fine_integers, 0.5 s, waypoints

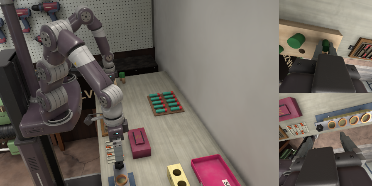R 305 -451 223, 0 0 -100, 0 -100 0, 94. L 327 250 88, 1 0 -100, 2 -100 0, 23. Base. Camera 302 -1106 843, 13 85 -52, 98 -18 -6
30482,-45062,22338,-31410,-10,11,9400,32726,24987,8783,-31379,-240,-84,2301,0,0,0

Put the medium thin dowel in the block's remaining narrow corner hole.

30478,-45056,22358,-31417,-10,-5,9400,32733,24983,8826,-31368,-241,-88,4701,-15,3,-1
